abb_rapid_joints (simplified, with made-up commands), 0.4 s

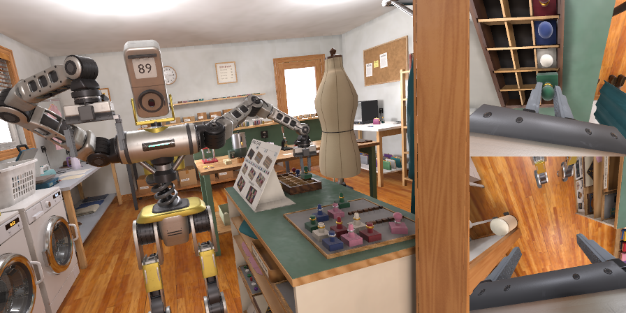R joints 138 35 -105 97 -50 100 -120, 378 -142 385, 0 0 -100, 0 100 0, 110. L joints 56 134 -116 71 -44 56 81, -103 695 93, 0 0 -100, 27 96 0, 23. Torso joints 475. Base. Camera 1170 57 447, -96 21 -17, 23 97 -12
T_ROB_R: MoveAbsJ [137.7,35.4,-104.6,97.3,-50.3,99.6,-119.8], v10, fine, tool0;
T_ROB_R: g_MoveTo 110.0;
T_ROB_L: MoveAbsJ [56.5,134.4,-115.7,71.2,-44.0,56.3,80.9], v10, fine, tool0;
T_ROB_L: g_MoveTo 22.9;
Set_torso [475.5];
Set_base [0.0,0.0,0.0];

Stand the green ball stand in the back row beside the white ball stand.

T_ROB_L: MoveAbsJ [56.6,134.2,-116.0,71.2,-44.1,55.9,81.1], v10, fine, tool0;
T_ROB_L: g_MoveTo 0.0;
